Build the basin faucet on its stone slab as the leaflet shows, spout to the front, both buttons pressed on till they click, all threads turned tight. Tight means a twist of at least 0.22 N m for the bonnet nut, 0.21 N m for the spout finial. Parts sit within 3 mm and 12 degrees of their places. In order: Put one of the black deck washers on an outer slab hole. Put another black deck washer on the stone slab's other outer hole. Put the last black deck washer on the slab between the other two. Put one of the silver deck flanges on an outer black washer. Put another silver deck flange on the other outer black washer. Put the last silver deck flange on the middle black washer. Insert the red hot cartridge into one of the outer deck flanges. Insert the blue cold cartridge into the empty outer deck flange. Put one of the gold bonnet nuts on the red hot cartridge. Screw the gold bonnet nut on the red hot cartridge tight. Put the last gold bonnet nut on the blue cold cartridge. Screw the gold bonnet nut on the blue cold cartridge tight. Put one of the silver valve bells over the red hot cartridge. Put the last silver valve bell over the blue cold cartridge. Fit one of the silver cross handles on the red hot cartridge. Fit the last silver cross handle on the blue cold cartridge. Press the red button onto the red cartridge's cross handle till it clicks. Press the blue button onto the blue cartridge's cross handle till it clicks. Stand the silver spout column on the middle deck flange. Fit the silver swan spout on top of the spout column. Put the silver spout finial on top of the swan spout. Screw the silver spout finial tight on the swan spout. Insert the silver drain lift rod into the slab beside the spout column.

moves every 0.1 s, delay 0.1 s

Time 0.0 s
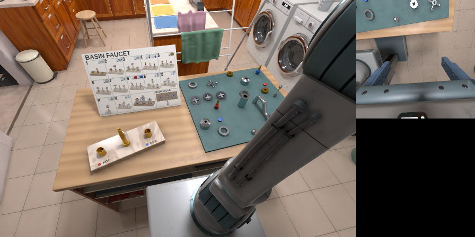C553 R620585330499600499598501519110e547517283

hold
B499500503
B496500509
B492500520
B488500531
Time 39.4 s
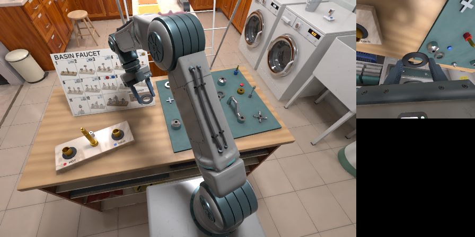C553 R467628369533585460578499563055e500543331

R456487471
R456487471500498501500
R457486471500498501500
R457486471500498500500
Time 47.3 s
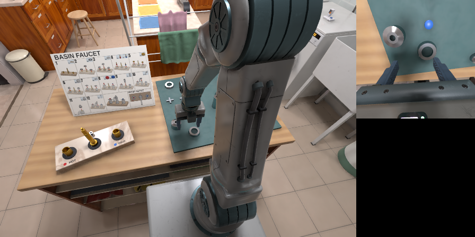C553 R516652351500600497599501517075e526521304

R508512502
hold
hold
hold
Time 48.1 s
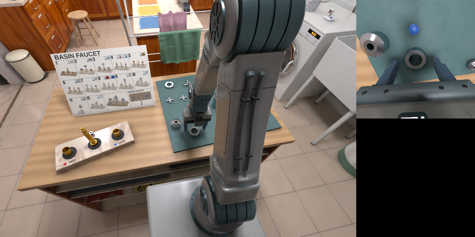C553 R521660353500600499599500514075e527524312

R500510499
R500505500
hold
hold
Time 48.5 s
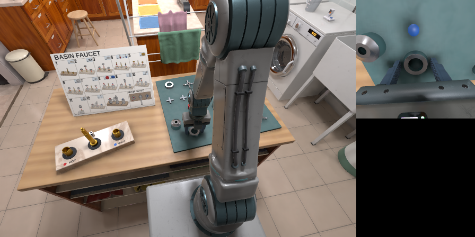C553 R521665353500600499599500514064e526526317

R500500500500500500460
R500500500500500500460
R500500500500500500490
R500500500500500500490
R500500500500500500490
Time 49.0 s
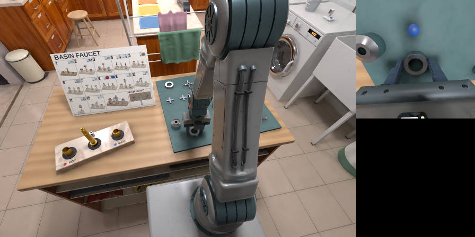C553 R521665353500600499599500514054e526526317

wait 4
R500489500
R499477500
R491465498500499500500
R480461498500497500500
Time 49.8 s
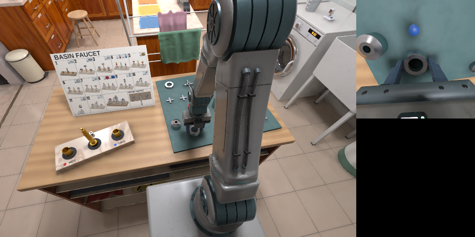C553 R521661353500600500599500514054e526524312

R463471497500495500500
R450484496500493500500
R444492496499492500500
R443493496500491500500
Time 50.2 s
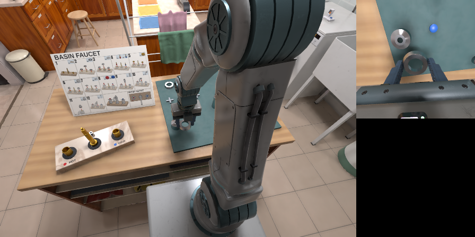C553 R507649351500600500598500521054e524520301

R443494495500491500500
R443494495500492501500
R443494496500492501500
R444493495500492501500
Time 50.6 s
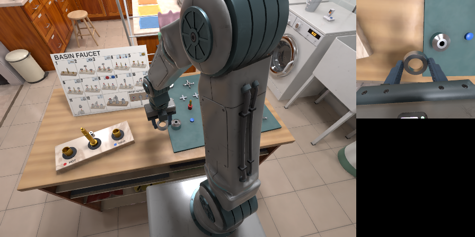C553 R483646350501600500594499533054e516521302

R444493495500492500500
R443494495500492500500
R443494496500492500500
R444495496500492501500
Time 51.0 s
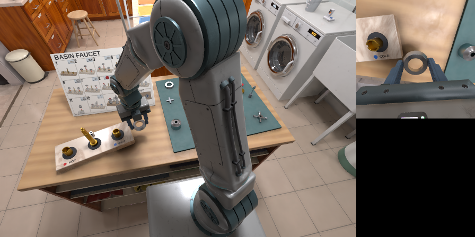C553 R458643348501600500590499544054e507525305

R450501496500492501500
R458508496500493501500
R474516498
R490520500500499500500
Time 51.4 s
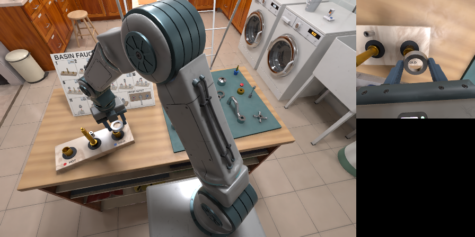C553 R437644346501600500584500554054e496531309

R499514500
hold
hold
hold
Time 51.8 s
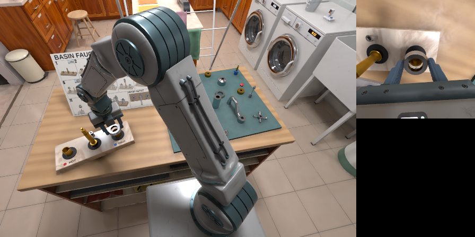C553 R434649346501600500584500555054e492534312

hold
R501502500
R501504500500500501500
R501505500
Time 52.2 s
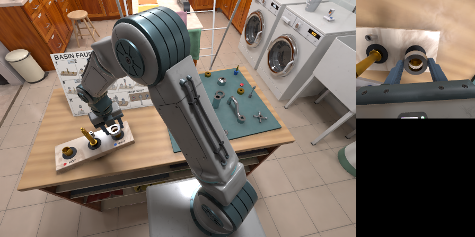C553 R434650346501600500584500555054e492534312

R500505500
R500506500
R500506500
R500506500
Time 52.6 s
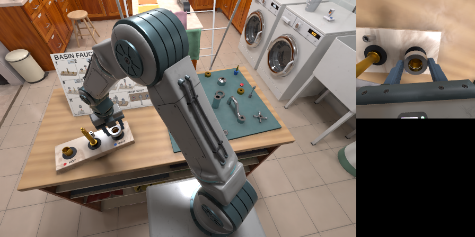C553 R434652346500600500584500555054e491535313

R500505500
R500505500
R501505500
R500505500
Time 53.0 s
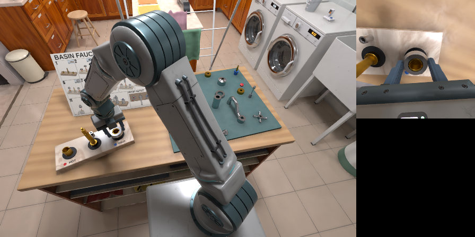C553 R434655346500600500584500555054e490536314

R500505500
R500505500
R500506500
R500506500
